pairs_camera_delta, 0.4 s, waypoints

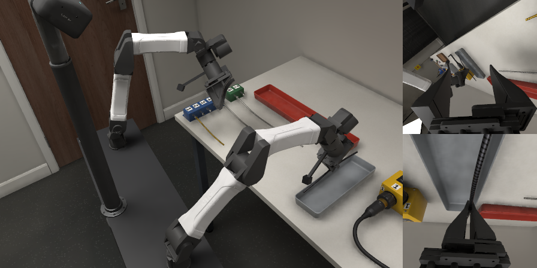R 427 115 1295, 48 39 79, -62 -49 62, 4. L 59 -98 1392, 48 88 -7, 16 -1 99, 75. Camera 1036, -10 -76 -64

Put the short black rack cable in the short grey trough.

R: position x=+15 y=+35 z=+17 rotation rx=-3.2 ry=-1.5 rz=-0.7 grip=-4 | L: position x=+0 y=+0 z=+0 rotation rx=+0.0 ry=+0.0 rz=+0.1 grip=-1
